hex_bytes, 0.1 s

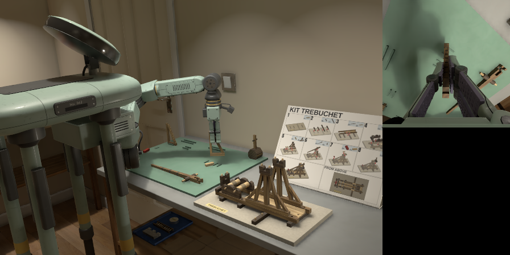R 64 503 1544, -1 100 1, -16 1 -99, 9. Base. Camera 1454, -2 28 96, 100 8 0

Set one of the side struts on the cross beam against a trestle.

8C59317FD7FA80072CFF5800800800
